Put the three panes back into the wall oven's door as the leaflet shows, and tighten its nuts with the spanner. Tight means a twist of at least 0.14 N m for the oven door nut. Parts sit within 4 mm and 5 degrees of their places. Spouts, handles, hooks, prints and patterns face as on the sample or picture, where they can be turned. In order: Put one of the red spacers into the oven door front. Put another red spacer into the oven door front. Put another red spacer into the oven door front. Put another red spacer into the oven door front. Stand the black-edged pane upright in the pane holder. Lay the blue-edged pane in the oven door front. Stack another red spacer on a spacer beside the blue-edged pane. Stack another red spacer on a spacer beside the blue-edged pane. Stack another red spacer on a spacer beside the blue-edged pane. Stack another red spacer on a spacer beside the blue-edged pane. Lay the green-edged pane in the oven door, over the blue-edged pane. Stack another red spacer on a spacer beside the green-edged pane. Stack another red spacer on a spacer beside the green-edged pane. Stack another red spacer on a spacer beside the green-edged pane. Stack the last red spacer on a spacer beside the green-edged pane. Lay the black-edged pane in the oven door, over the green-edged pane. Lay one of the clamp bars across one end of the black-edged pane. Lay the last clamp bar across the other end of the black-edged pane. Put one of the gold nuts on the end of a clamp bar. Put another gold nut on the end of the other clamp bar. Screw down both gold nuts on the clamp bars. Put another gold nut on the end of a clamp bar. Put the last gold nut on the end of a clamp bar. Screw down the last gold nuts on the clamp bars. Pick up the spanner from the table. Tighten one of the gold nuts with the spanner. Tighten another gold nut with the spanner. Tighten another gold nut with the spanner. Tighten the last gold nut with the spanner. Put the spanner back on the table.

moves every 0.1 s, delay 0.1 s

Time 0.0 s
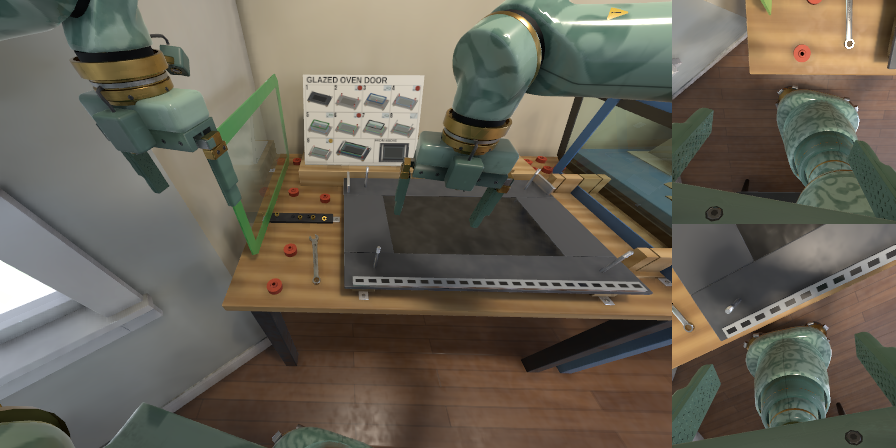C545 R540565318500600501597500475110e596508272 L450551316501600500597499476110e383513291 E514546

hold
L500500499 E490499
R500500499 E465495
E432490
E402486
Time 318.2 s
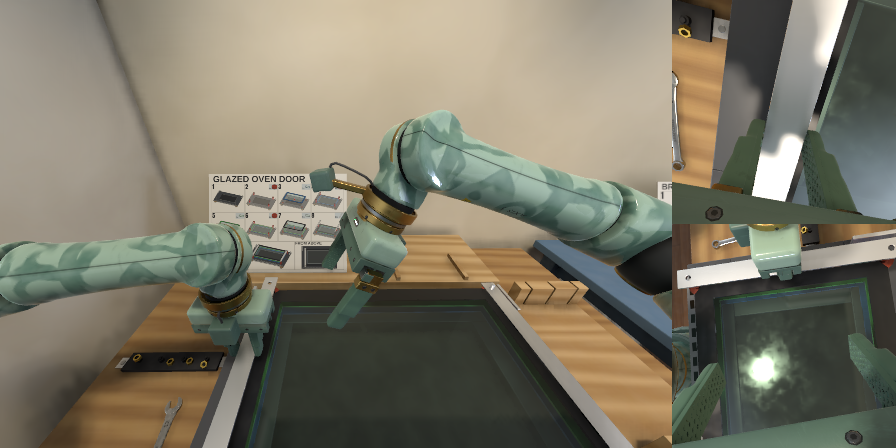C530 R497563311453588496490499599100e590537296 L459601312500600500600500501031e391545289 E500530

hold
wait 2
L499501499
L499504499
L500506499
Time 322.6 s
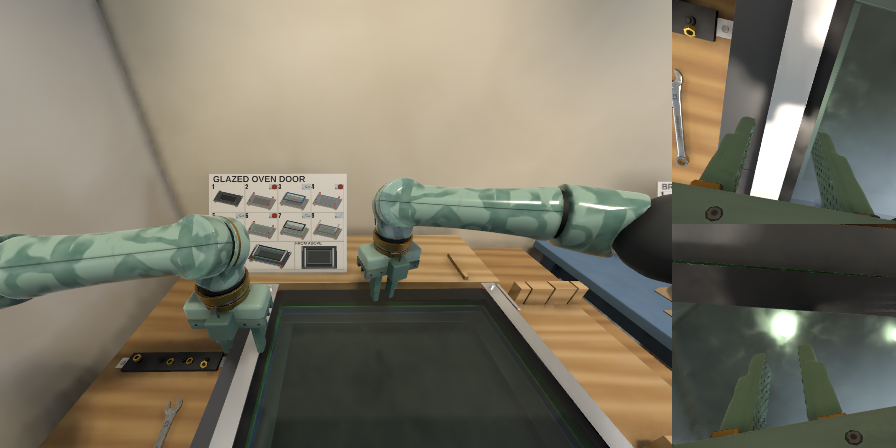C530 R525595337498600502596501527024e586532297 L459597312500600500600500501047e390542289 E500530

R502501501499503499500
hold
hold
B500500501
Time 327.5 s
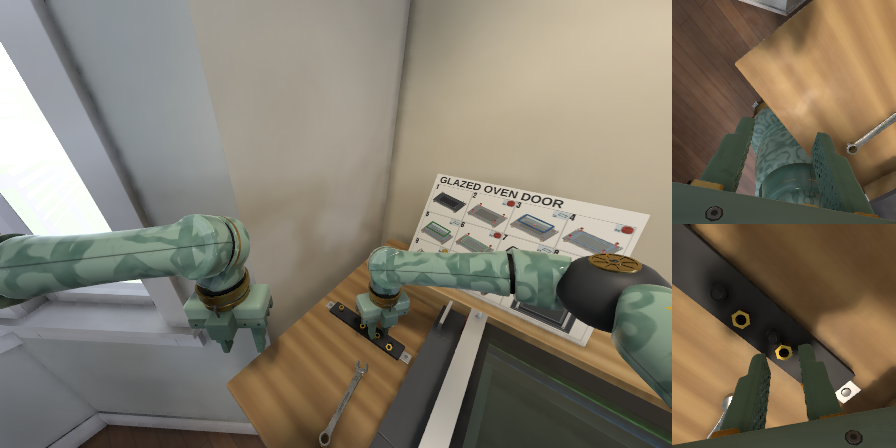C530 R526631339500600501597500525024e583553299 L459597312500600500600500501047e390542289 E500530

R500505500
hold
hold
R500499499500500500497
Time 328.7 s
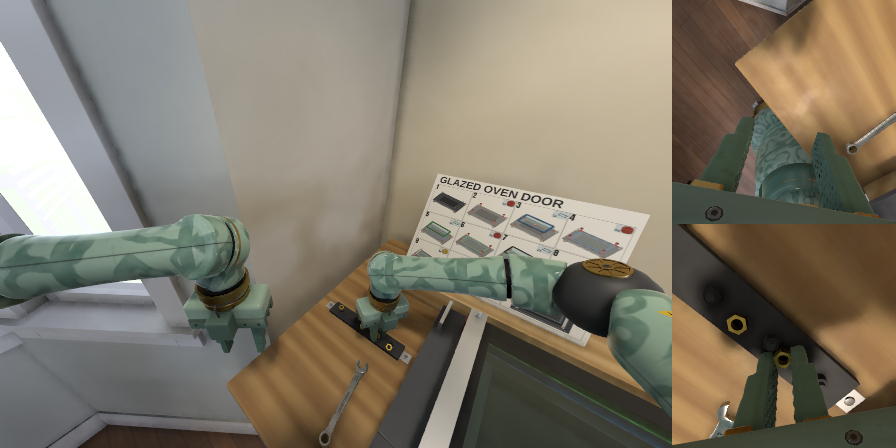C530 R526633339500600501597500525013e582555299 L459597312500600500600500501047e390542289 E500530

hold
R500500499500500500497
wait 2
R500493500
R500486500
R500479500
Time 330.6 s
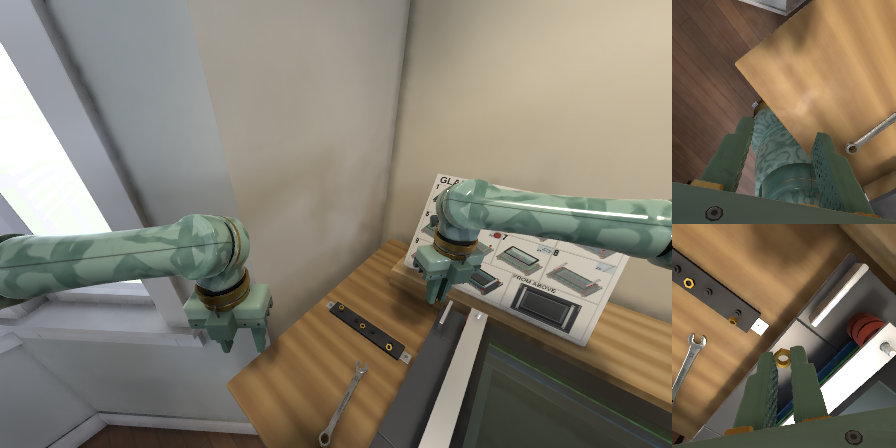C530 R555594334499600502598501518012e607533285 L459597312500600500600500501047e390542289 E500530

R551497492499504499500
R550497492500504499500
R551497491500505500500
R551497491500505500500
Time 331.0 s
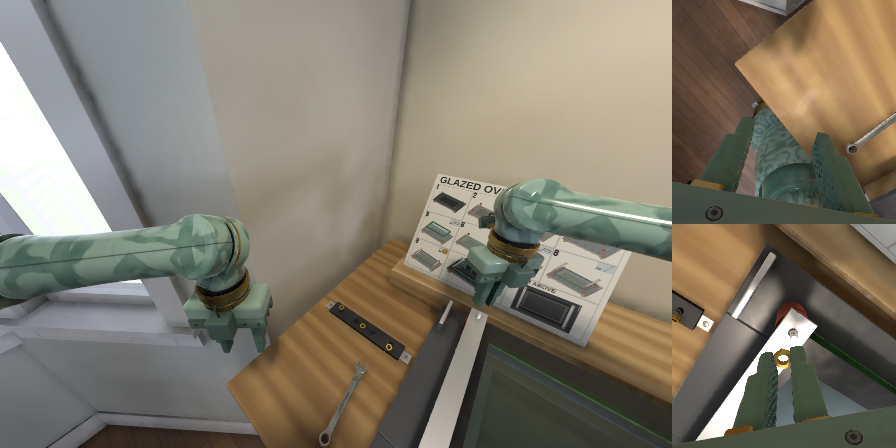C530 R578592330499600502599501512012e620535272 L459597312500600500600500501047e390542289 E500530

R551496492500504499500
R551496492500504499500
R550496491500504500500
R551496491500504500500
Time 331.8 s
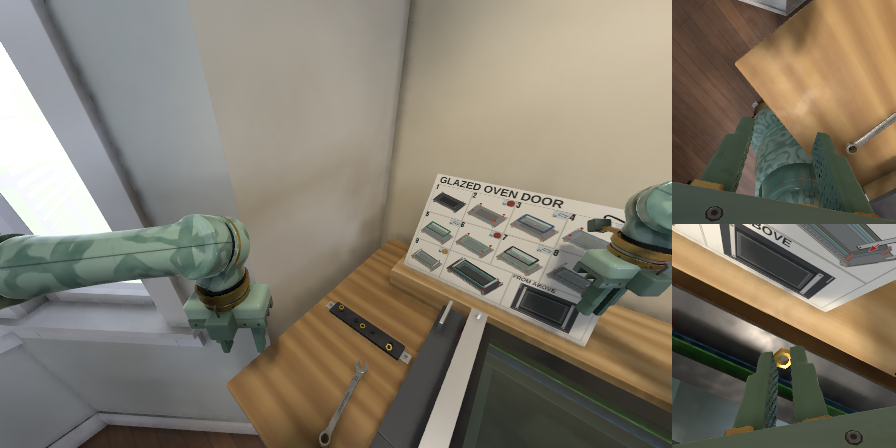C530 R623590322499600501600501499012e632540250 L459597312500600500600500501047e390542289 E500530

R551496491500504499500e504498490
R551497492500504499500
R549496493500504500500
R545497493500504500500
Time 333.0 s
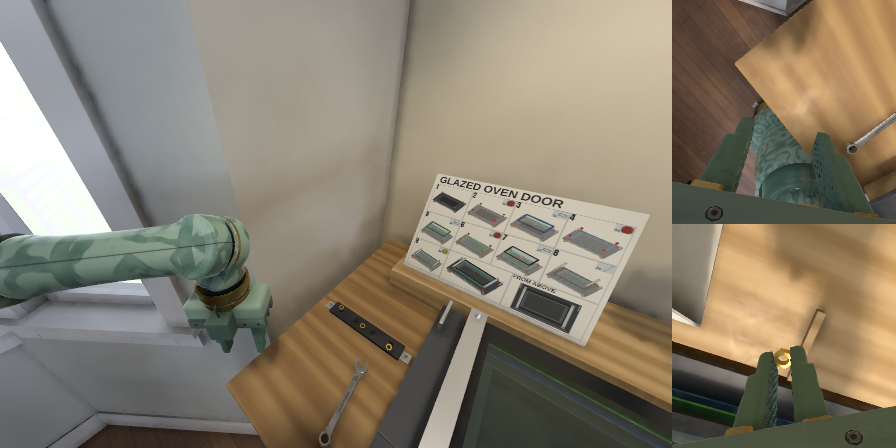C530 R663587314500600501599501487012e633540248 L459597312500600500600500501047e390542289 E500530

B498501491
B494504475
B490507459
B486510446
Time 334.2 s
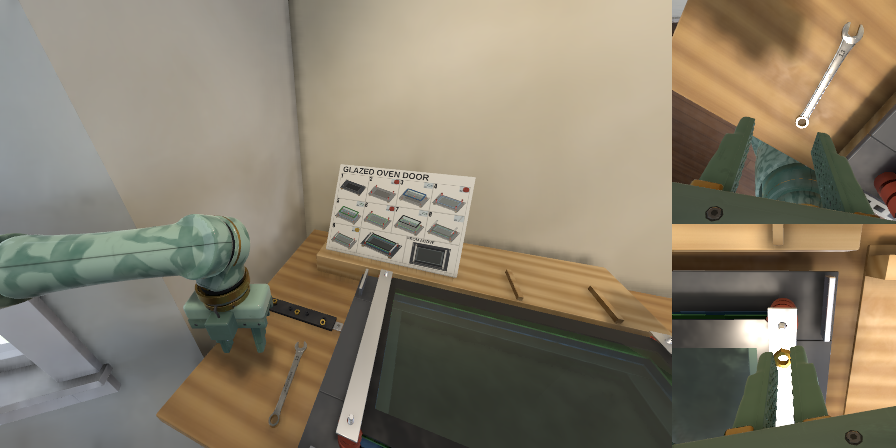C530 R663587314500600501599501487012e633540249 L459597312499600500600501501047e390542289 E500530

hold
hold
hold
hold
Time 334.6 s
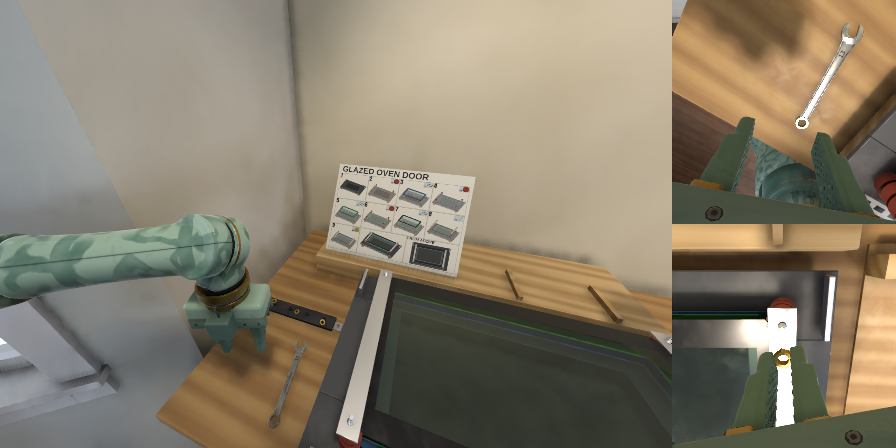C530 R663587314500600501599500487012e633540248 L459597312500600500600500501047e390542289 E500530

hold
R499507500 L501503506500498500477
R499514501 L504506515500496500500
R499517501 L506511525500493500500
R499515501500499500500 L508514534501491500500
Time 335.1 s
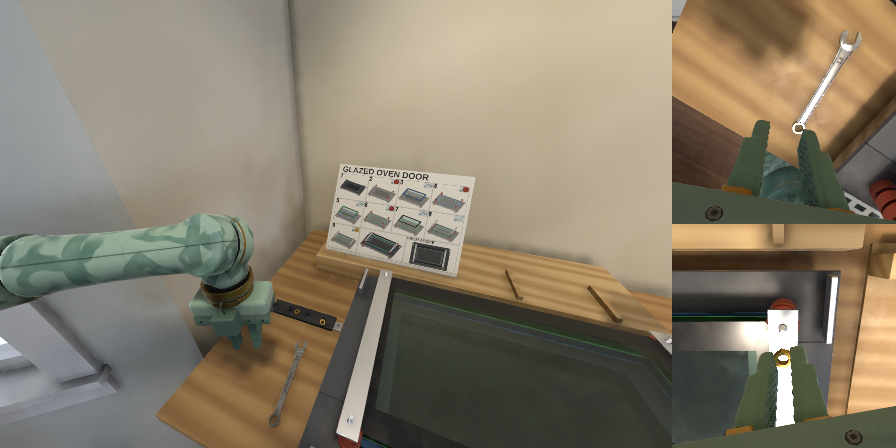C530 R663590315500600501599500487012e633541248 L460599315500600499600500504024e392543290 E500530

R499508500 L510517539501489500500
L510519543501488500500
L510519544501488500500
L511520545501488500500
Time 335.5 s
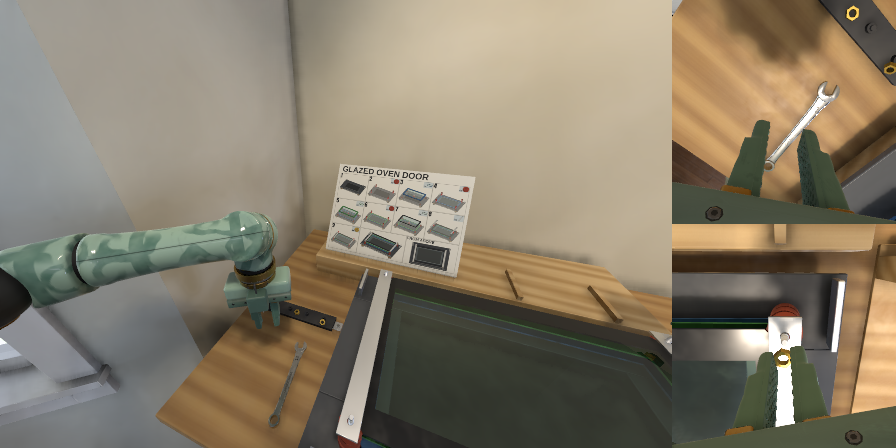C530 R662595315500600501599500488012e633542248 L464606331499600499598501520024e401548296 E500530

L511519545501488500500
L510520543501488500500
L508524536502490500500
L506526526502493500500
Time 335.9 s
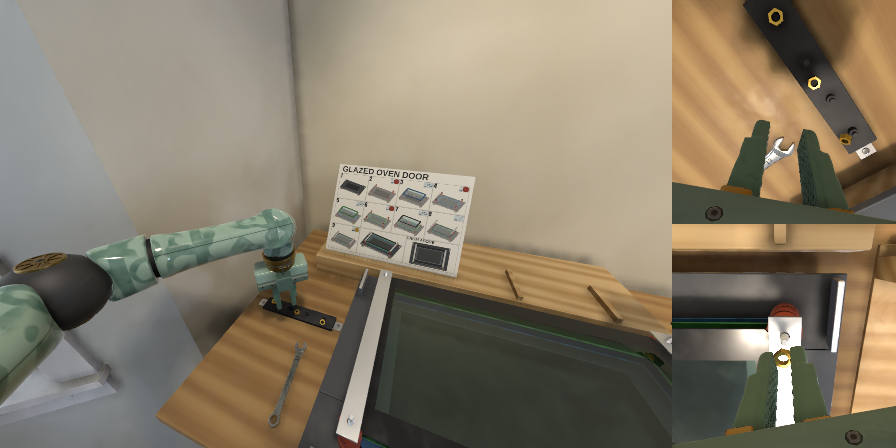C530 R662595315500600501599500488012e633542248 L468616351499600498593502537024e417553302 E500530

L504522515501496500500
L501516506501498500500
L500508501
hold
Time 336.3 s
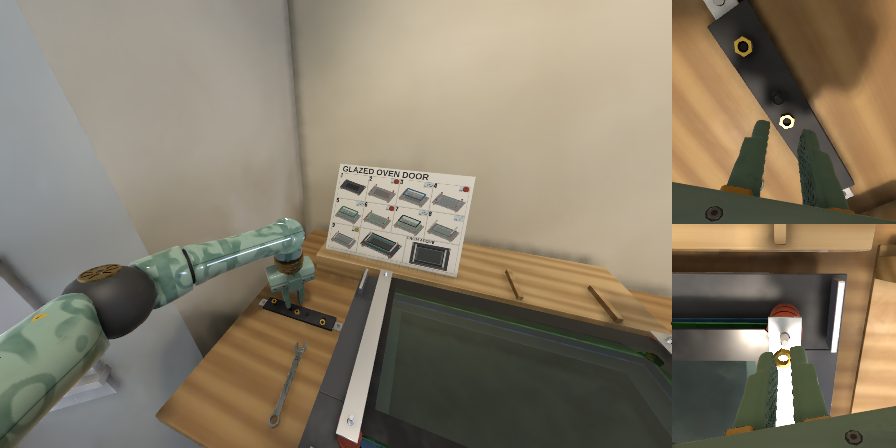C530 R662595315500600501599500488012e633542248 L470625358499600499590502544024e426559303 E500530

hold
hold
R501506500 L501505500501499499500
R501512500 L502511500501498499500
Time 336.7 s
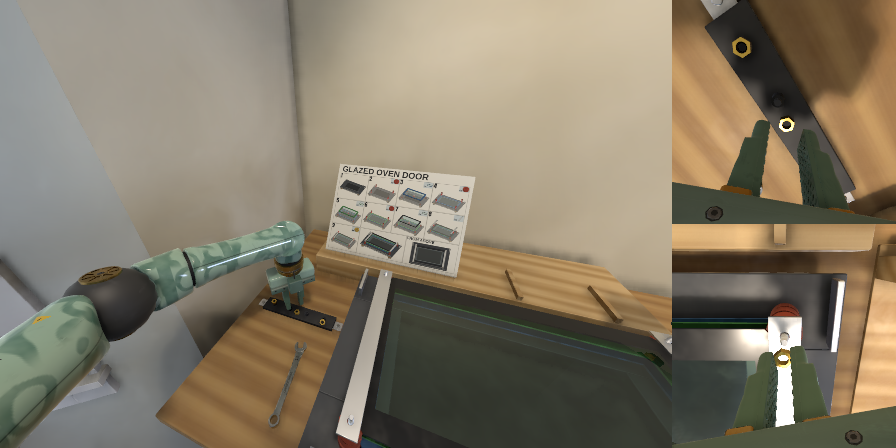C530 R662595315500600501599500488012e633542248 L470626358499600500590501544024e426560303 E500530

R500512500 L501513500
R500509499 L501512500500499500500
R500507499 L501510500
R500506499 L500508500501500500497
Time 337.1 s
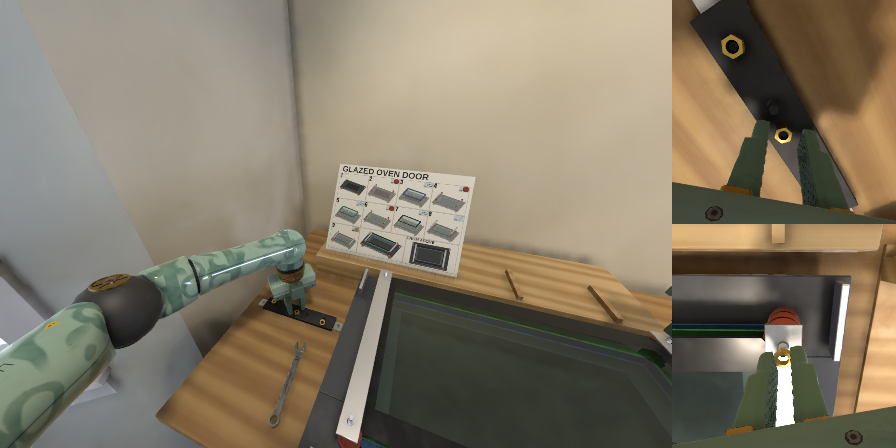C530 R663600315500600501599500488012e633543249 L471632358499600500589500546024e427563302 E500530

R500507500 L500505499
R500507500 L499502499500500500497
hold
R500501499 L500499500500500500497
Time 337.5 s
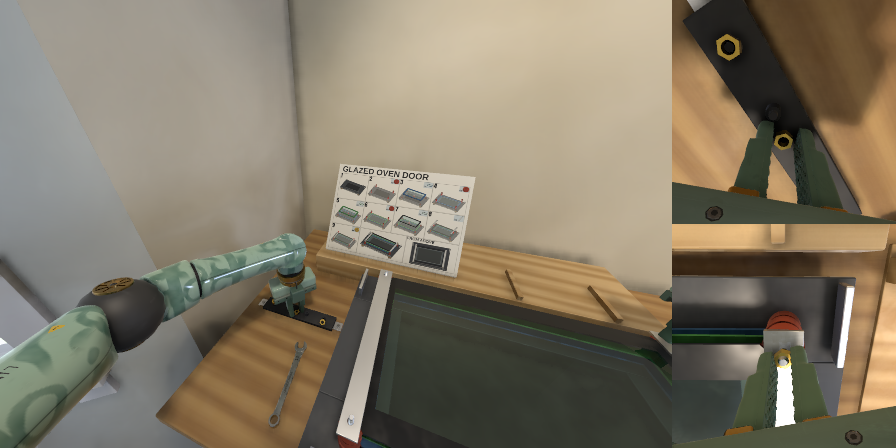C530 R663603315500600501599500488012e633544249 L471634358499600501589500546018e428564302 E500530

hold
L500499499500500500497
hold
L500498500500500500497
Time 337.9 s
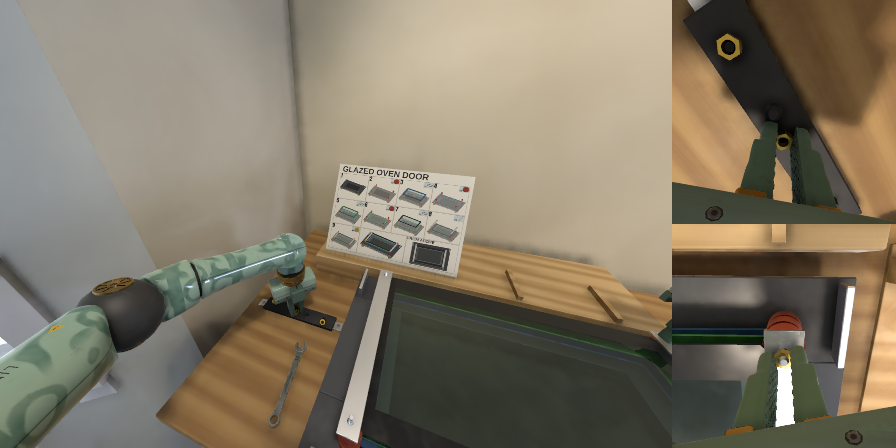C530 R663603315500600501599500488012e633544249 L471634358500600500589500546013e428564302 E500530

L500493500
L500487499
L500480499
L502476497500502500497
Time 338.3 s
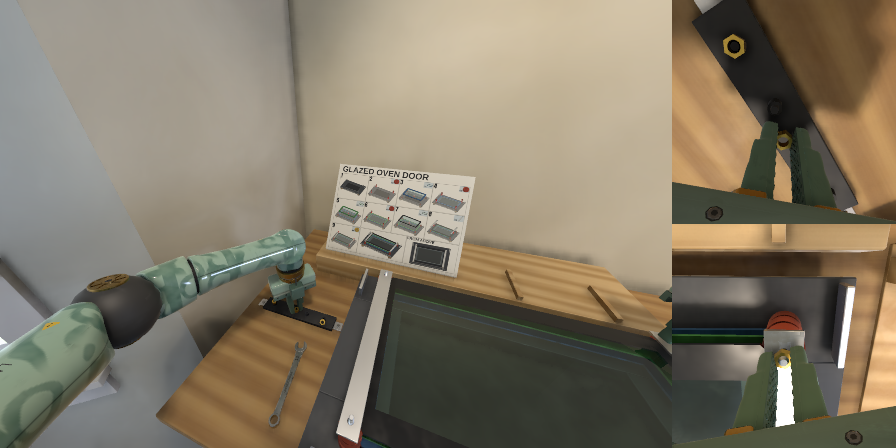C530 R663603315500600501599500488012e633544249 L471630358500600501589500546012e427563302 E500530

L507478486500507500500
L512482475500513500500
L514485470500516500500
L514487469499518500500
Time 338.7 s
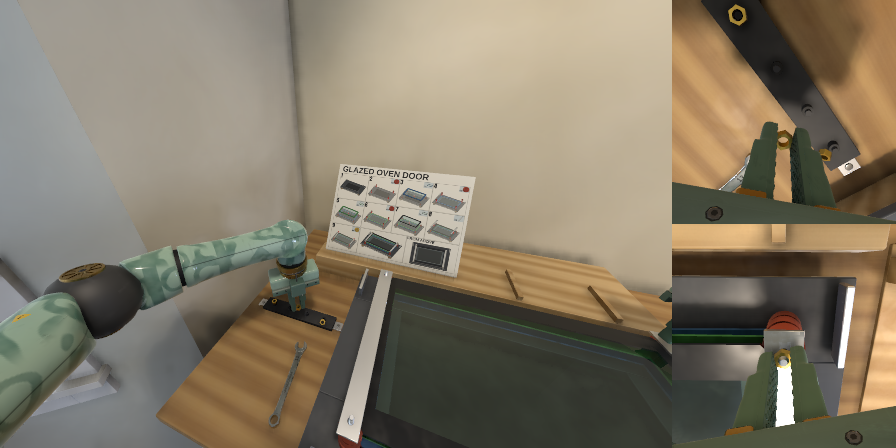C530 R663603315500600501599500488012e633544249 L475621351500600501594500533012e422558302 E500530

L515487468499518500500
L515487468499517500500
L516487468499518500500
L515487468499518500500
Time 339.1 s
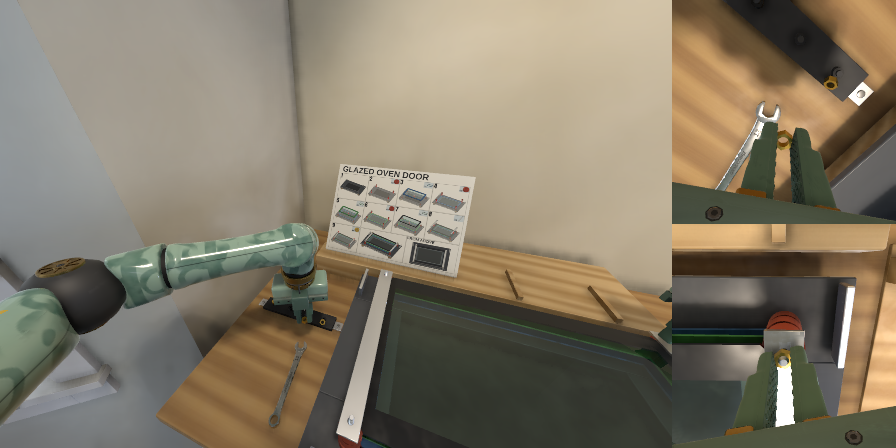C530 R663603315500600501599500488012e633544249 L481615337500600501600500507012e418555302 E500530

L515488468500518500500
L515488468500518500500
L516487468499517500500
L516487468499517500500
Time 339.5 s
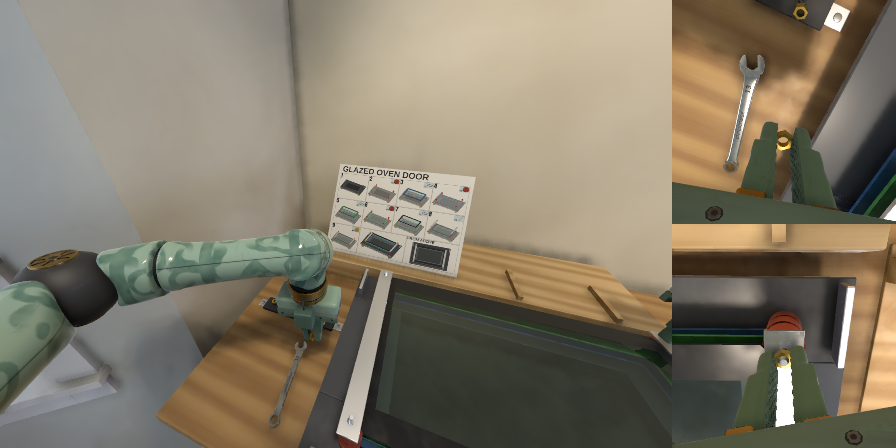C530 R663603315500600501599500488012e633544249 L488610324500600501598500480012e418552302 E500530

L515487468499518500500
L515486468500518500500
L515487468500518501500e513495503
L515487468499517501500
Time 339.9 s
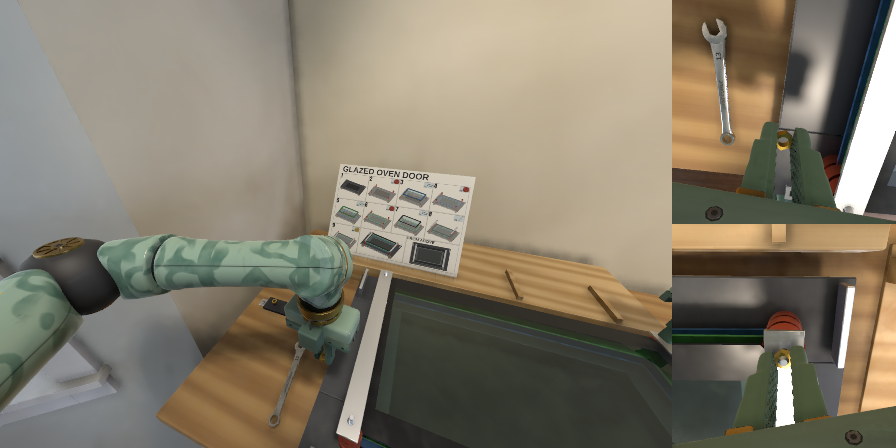C530 R663603315500600501599500488012e633544249 L495604309501600501589500454012e422548303 E500530

L515487469499517500500
L515487469500517500500
L514488471500516500500
L512490475499514500500
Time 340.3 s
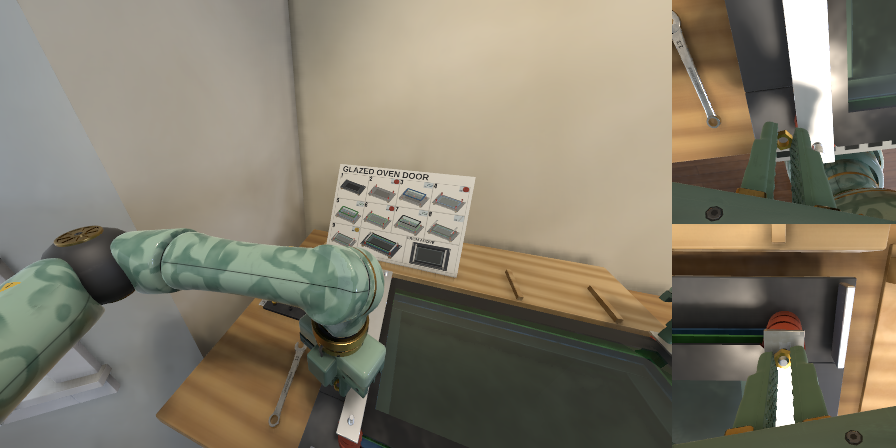C530 R663603315500600501599500488012e633544249 L501598296500600501573500432012e429545304 E500530

L509493482499510500500
L506495488500506500500
L502497494500503500500
hold
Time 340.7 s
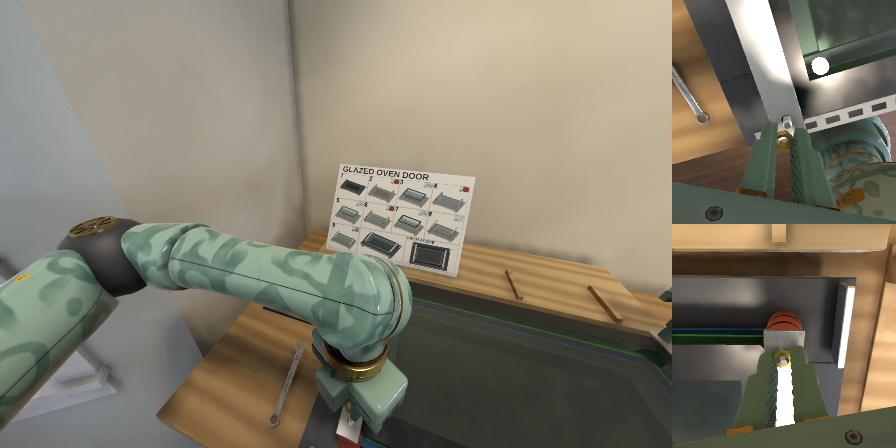C530 R663603315500600501599500488012e633544249 L505595289500600500563500423012e434542305 E500530

L500500499
hold
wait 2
L501505500e502509500
L502511500
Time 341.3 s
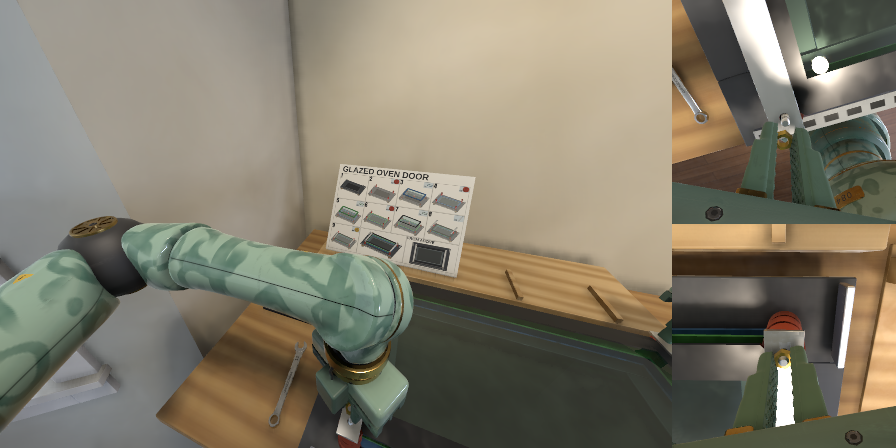C530 R663603315500600501599500488012e633544249 L505595288500600500563500423012e434542305 E500530

L502512499
L501510499
L501508499
L500507500
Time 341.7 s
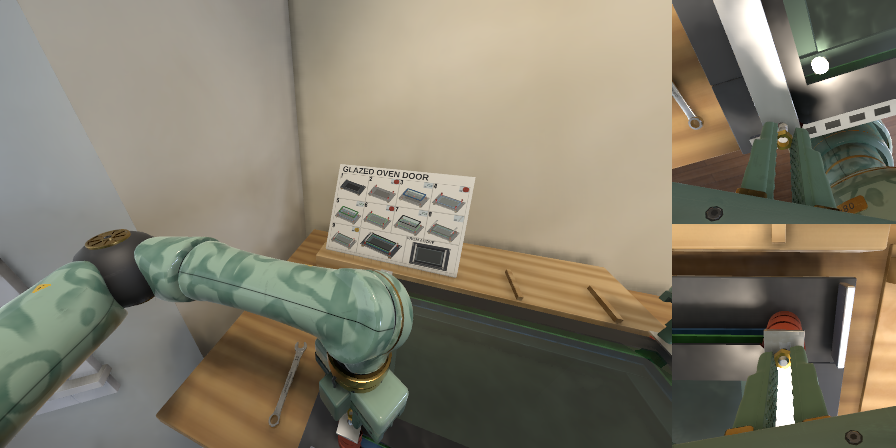C530 R663603315500600501599500488012e633544249 L505601288500600500563500423012e435547305 E500530

L500507500
L500508500
L500505499
hold
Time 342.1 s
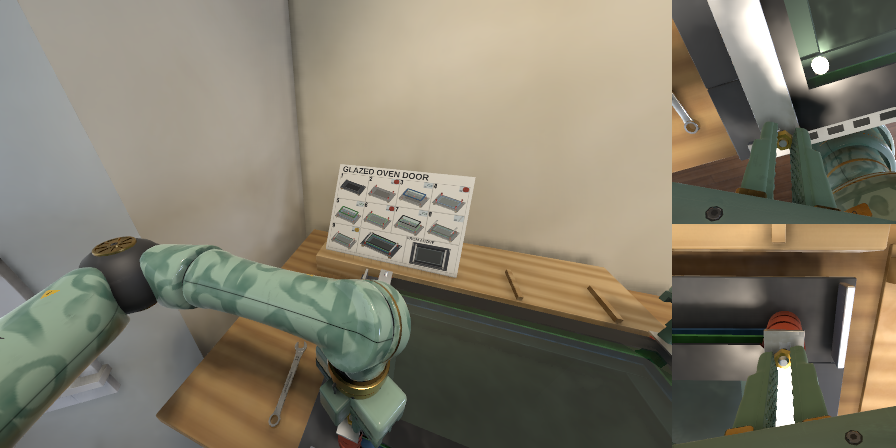C530 R663603315500600501599500488012e633544249 L505604288500600500563500423012e435549305 E500530

hold
R500500499500500500509 L501501500500500500509
hold
L500500499
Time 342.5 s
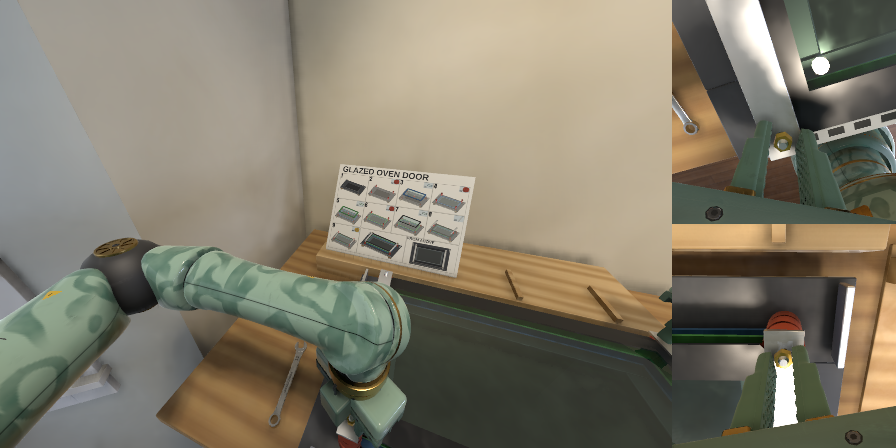C530 R663603315500600501599500488021e633544249 L506604288500600500563500423021e435550305 E500530

hold
hold
hold
R500499501 L499500499
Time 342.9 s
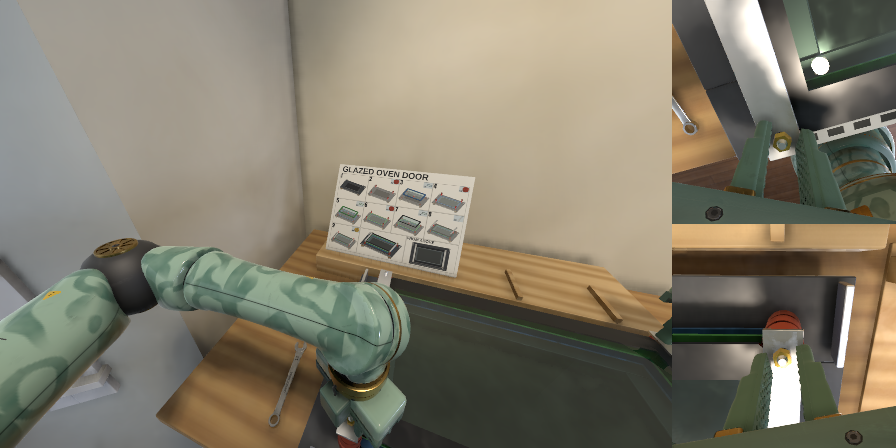C530 R663603315500600501599500488021e633544249 L505604288500600500563500423021e435550305 E500530

hold
L499500499
R500500500 L499499498
R500500500500493500500 L499499498500498500500
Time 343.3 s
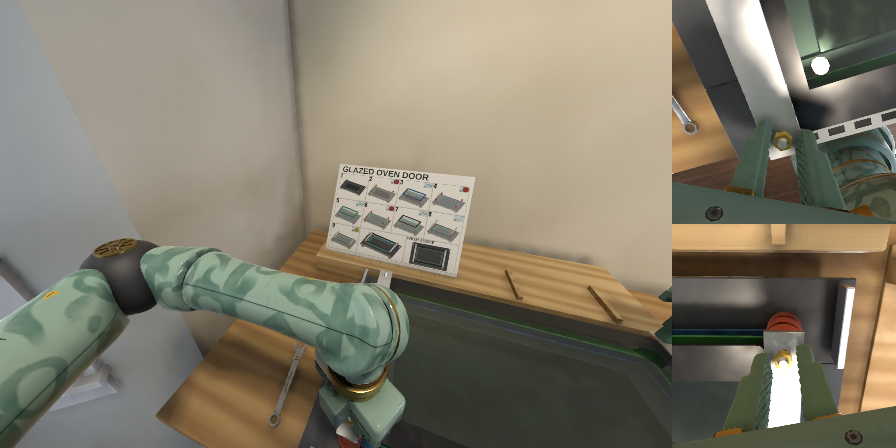C530 R663603316500600501599500488021e633544249 L505604288500600500563500423021e435550305 E500530

R500499500500481500500 L499500500500494500500
R500499500500468500500 L500500500500489500500
R499500500500457500500 L500499500500486500500
R500500499500452499500 L500499500500484500500e498497501
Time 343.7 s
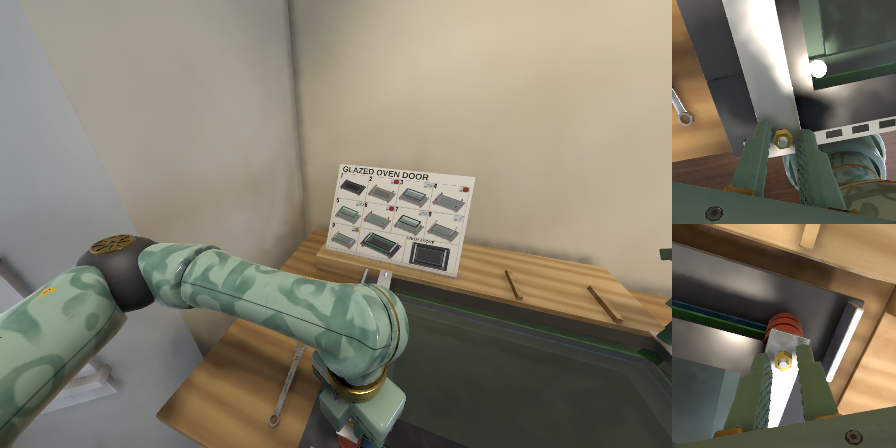C530 R663603316499600501597500524021e633544249 L505604288500600500572500431021e435548305 E500530

R500499499500451499500 L500500499500483499500
R499499500500450500500e500499501 L500500499500484500500
R499499500500451500500 L499499500500484500500
R500499500500450500500 L500499500500483500500
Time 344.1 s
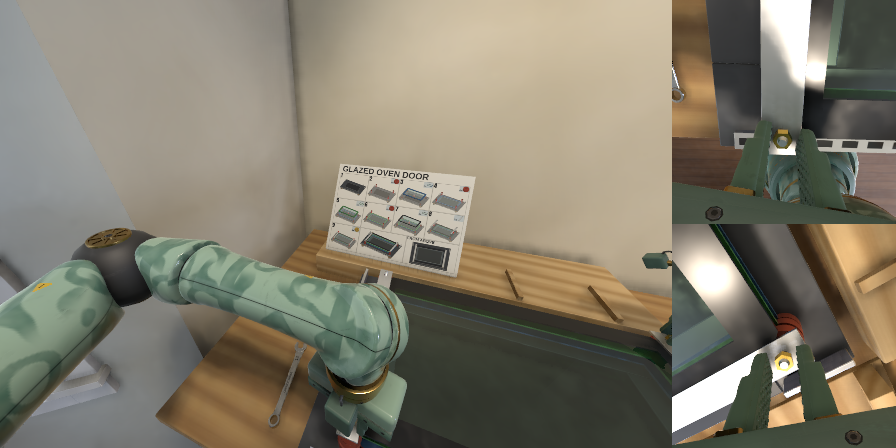C530 R663603316500600501554499584021e633545249 L505604288500600500587500451021e435546305 E500530

R500500499500450500500 L500500500500484500500
R500500499500451500500 L500500499500484500500
R500500499500451500500 L500499499500484500500
R500499500500450500500 L500499500500484500500
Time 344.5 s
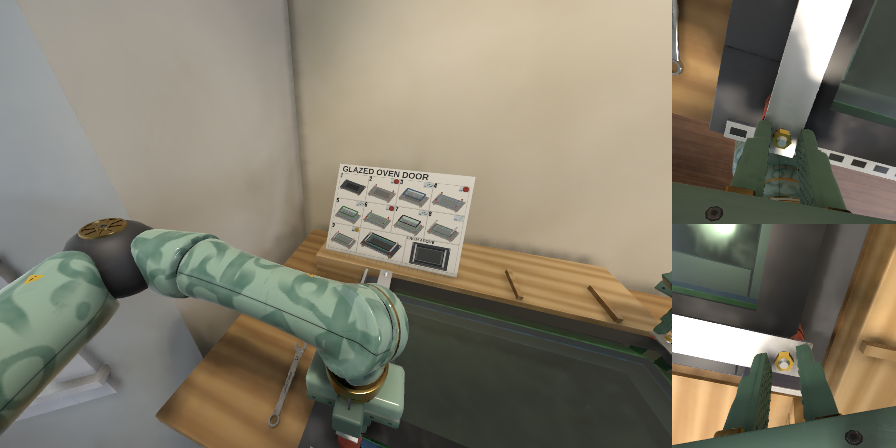C530 R663603316500600500480499598021e633546249 L505604288500600500597500475021e435543305 E500530

R500499500501451500500 L499500500500484500500e499497500
R500500500501451500500e501498500 L499500500500484500500
R500499499500451500500 L500499499500484500500
R500499499500455500500 L500499500500485500500
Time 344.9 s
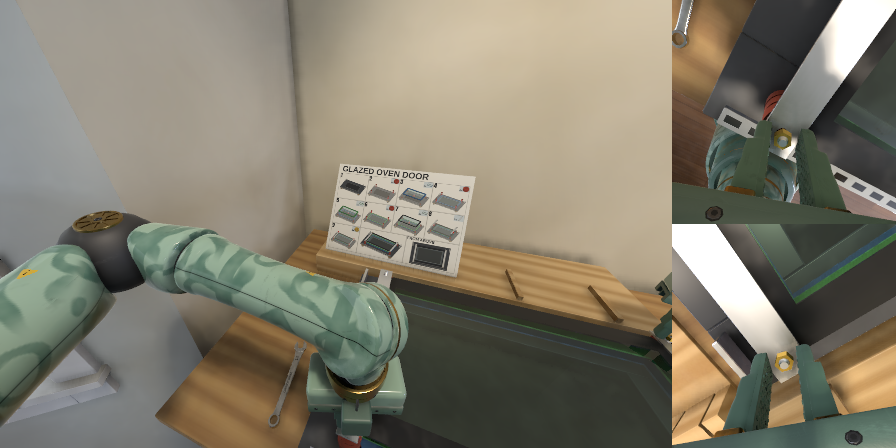C530 R663603316500600501418499558021e633546249 L505604288500600500600500500021e435540305 E500530

R500500499500462500500 L500499500500488500500
R500499500500474500500 L500500499500492500500
R499499500500489500500
hold
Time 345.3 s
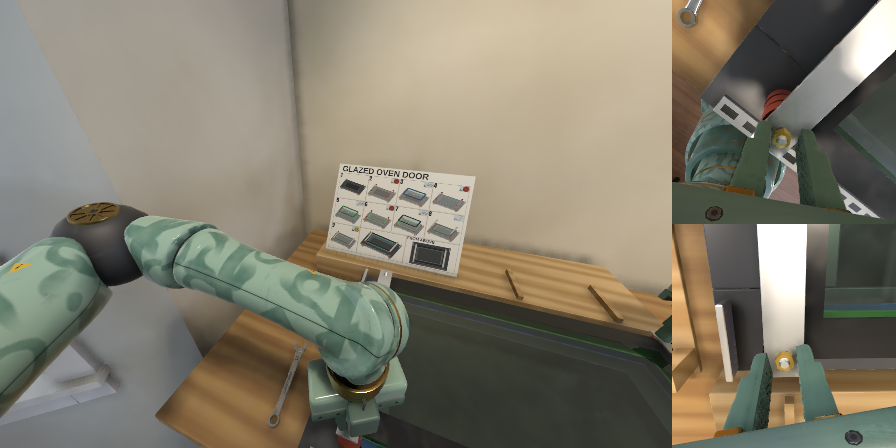C530 R663603316500600501401500513021e633546249 L505604288500600500599500516021e436537304 E500530

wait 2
R500499499 L499499500
R500499499500500500497 L499498500501500500497
R500499499501500500496 L499498499501500500496
hold
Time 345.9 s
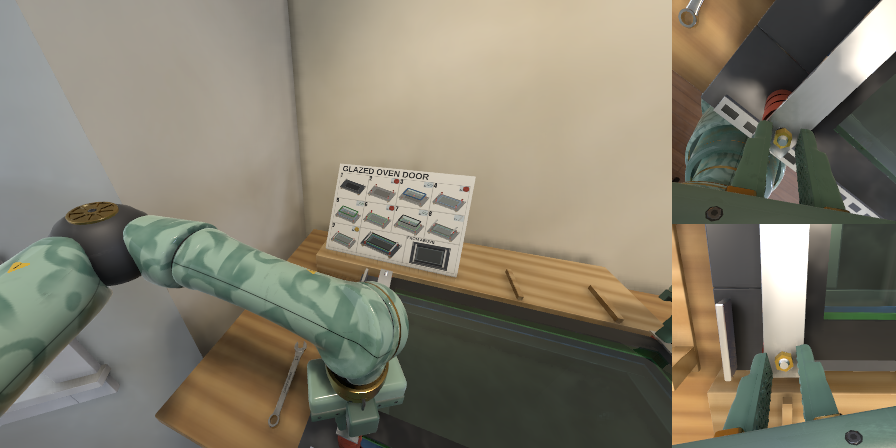C530 R663603315500600501401500512018e633546249 L505603288500600501599500516018e436537304 E500530

R500499500500500500497 L500500500500500500497
L500500500
R499499500500500500497 L500500500500500500497
L500499499
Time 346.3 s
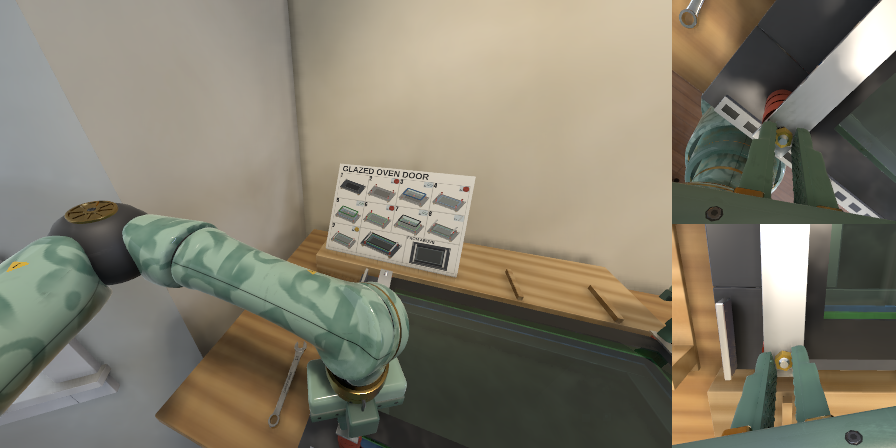C530 R663603316500600501401500512014e633546249 L505603288500600501599500516014e436537304 E500530

hold
R500499499500503500500 L500499499500502499500
R500499499500514500500 L500499499500513499500
R500499499500527500500 L500499499500526500500e498513501
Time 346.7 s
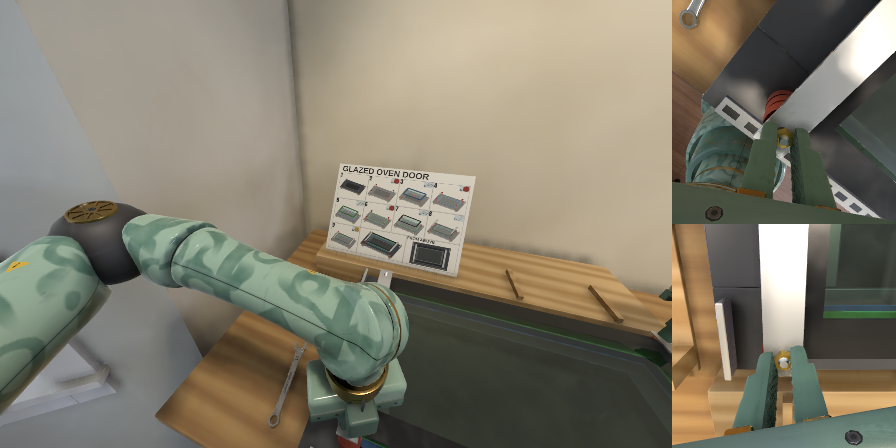C530 R663603316500600501401500514013e633546249 L505603288500600501599500514013e435537304 E500530

R500499499500539500500 L500499499500538500500
R500499499500547500500 L500499499500546500500
R500499499500551500500 L500499499500550500500e498521500
R500499499500552500500 L500499499499549500500
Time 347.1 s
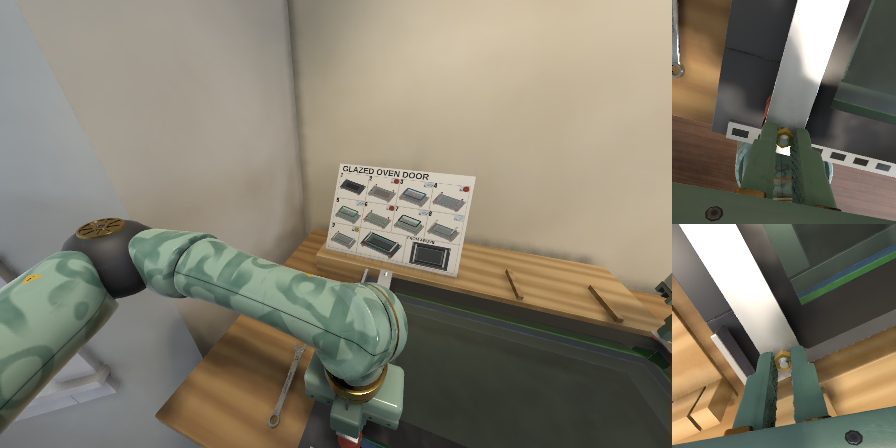C530 R663603316500600501423499564013e633546249 L505604288501600501592500461013e435543305 E500530

R500499499500552500500 L500500499500549500500
R500499499499551500500 L500500499500550500500e501521499
R500499499499551500500 L500500499500550500500
R500499499500551500500e500495500 L499500499500550500500e502521497
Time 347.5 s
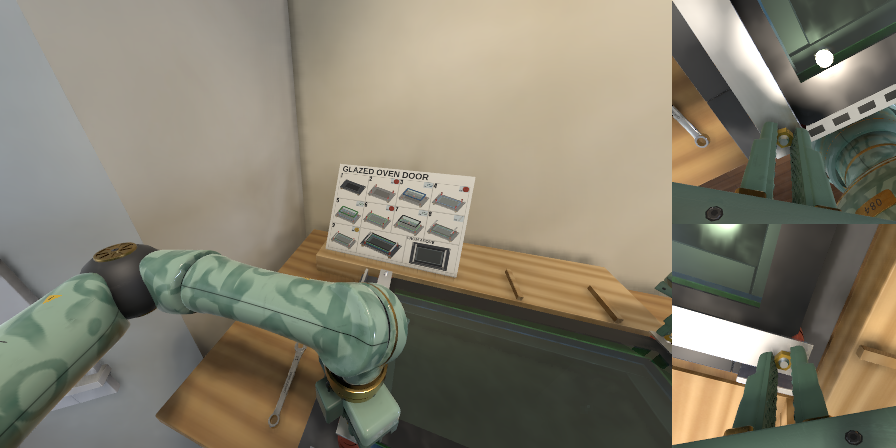C530 R663603316500600501492499600013e633546249 L505604288500600500539500408013e434553305 E500530

R500499499500552500500 L499500499500550500500
R500499499500552500500 L500500499500550500500e503520496
R500499499500552500500 L500500499500550500500
R500499499500552500500 L500500499500550500500e504520496
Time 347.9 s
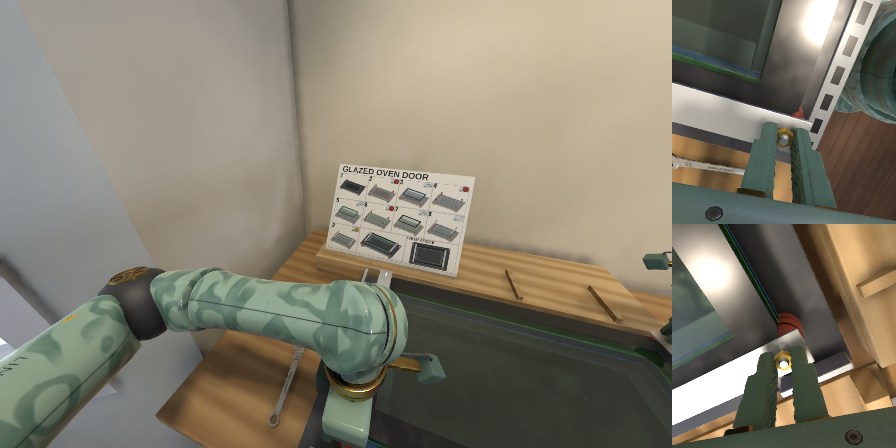C530 R663603316500600501565499576013e633545249 L505604288500600499464499407013e435562303 E500530

R500499499500551500500 L500500499500550500500
R500499499500551500500 L500500499500550500500
R500499499500551500500 L500500499500550500500e502509497
R500499500499551500500 L499500499500549500500e500502499
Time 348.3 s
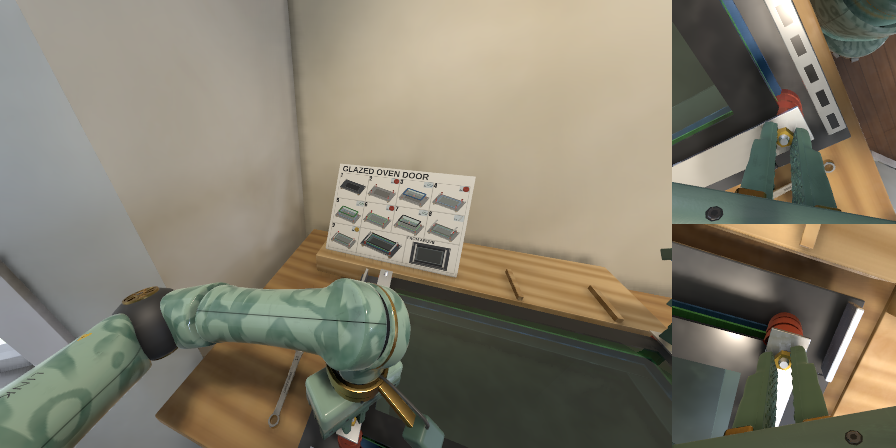C530 R663603315500600501600500506013e633544249 L504604287499600499409499459013e437569301 E500530

R500499500499551500500 L499500499500549500500e499500500
R500499500500552500500 L500501499500550500500e499500500
R500499499500551500500 L500501499500550500500e500500500
R500499499500551500500 L500501499500550500500e499500500
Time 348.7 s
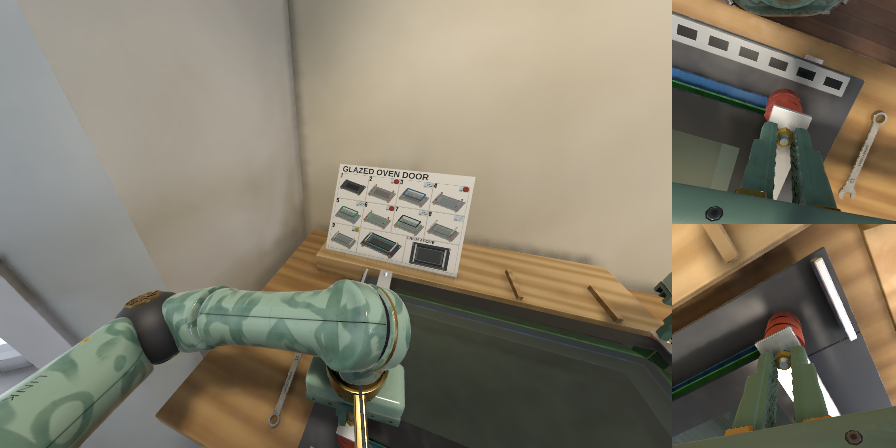C530 R663603316500600501574501433013e633544250 L505604288499600500406499534013e437569301 E500530

R500499500500551500500 L500501499500550500500e500501500
R500499500500552500500 L500501499500550500500e500503499
R500499499500552499500 L500501499499550500500e500502499
R500499499500552499500 L500501499500550500500e499500500
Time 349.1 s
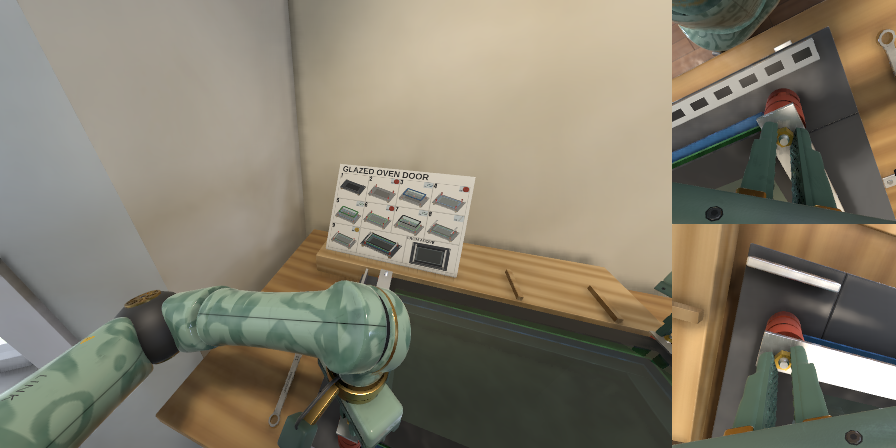C530 R663603316499600501505501400013e633543250 L504604288499600501456499590013e437570301 E500530

R500499499500552500500 L500501499500550500500e500501500
R500499499500551500500 L500501499500549500500e500500500
R500499499500544500500 L500501499500542500500
R500499499500533500508 L500501499500532500508
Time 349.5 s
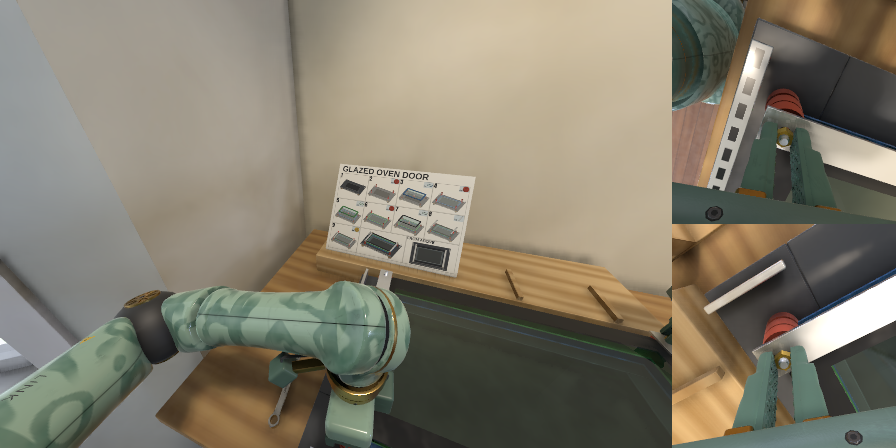C530 R663603316500600501432500426013e633542250 L504604288499600501530499595013e437569301 E500530

R500499499500518500500 L500500499500518500500
R500499499500506500500 L500500499500506500500
hold
R500500500500498500500 L500500500500498500500
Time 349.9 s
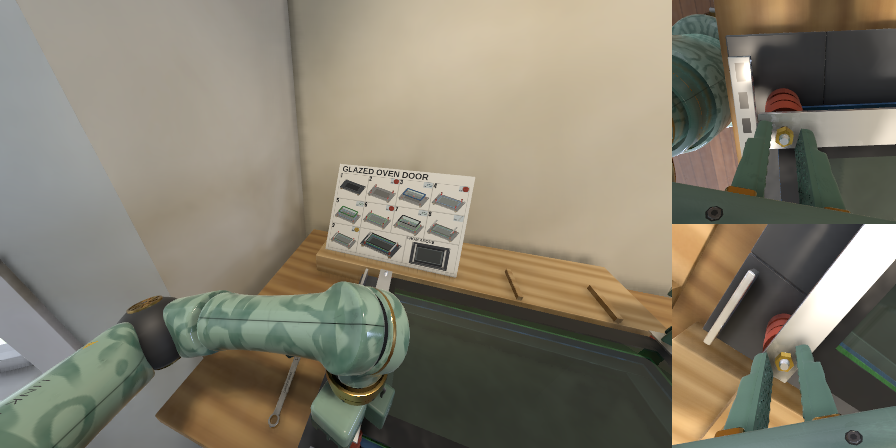C530 R663603316500600501413500451021e633542250 L504604288499600501558500581021e437571301 E500530

R500500500500486500500 L500500500500486500500
R499499500500473500500 L499500499500472500500
R499499499500461500500e500498499 L499499499500461500500
R500499499500452500500 L499499500500453500500
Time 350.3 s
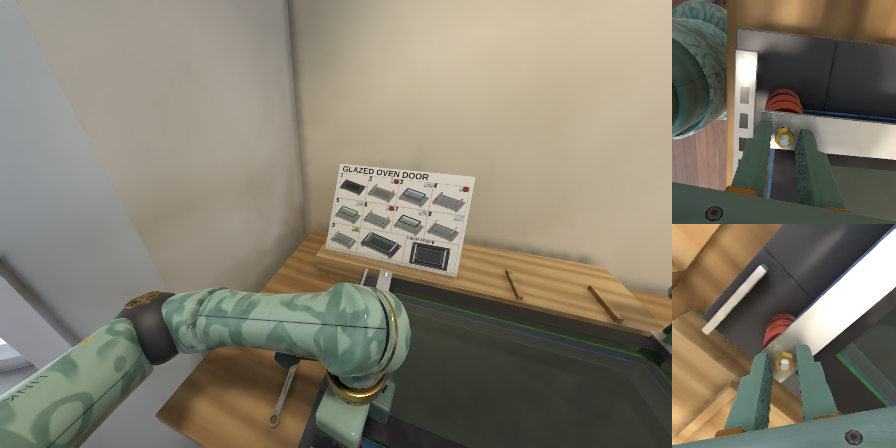C530 R663603316500600501425500434021e633542250 L504605287499600501539500592021e437569301 E500530

R500499500501449500500 L500499500500449500500
R500500500500449500500 L500500500500449500500
R500500500500449500500 L500499499500449500500e498482504
R500499499500449500500 L500499499500449499500
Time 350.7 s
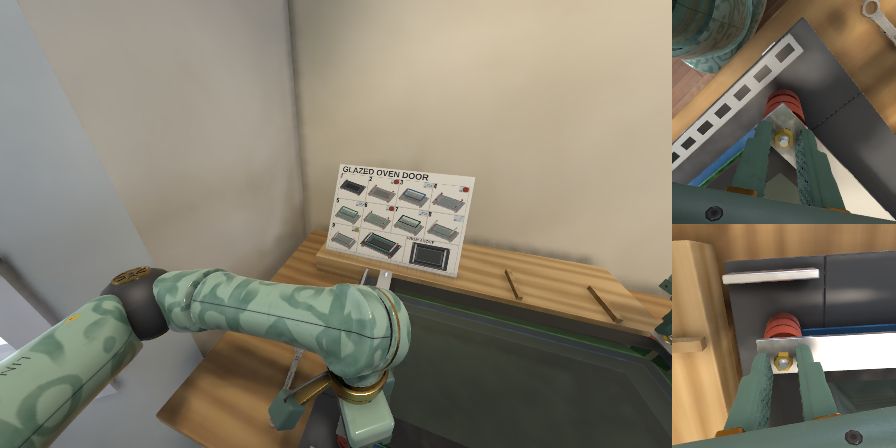C530 R663604316500600501491501400021e633543250 L504605288498600500465499594021e436559304 E500530

R500499499500449500500 L500499499500450499500
R499499500500449500500e500500501 L499499500500449500500
R499500500500448500500 L499500500500448500500
R500499500500449500500 L500500500500449500500
